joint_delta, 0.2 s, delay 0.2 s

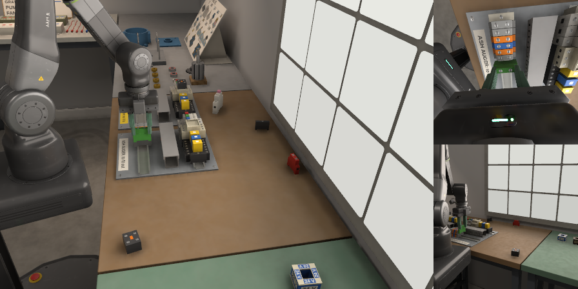R joints -17 25 123 0 32 120, 352 19 930, 0 0 -100, 97 -23 0, 37. Torso joints 493. Base. Camera 135 -936 1494, 37 76 -54, 90 -43 3

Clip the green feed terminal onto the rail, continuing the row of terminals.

R498521507505471498490 B500500500
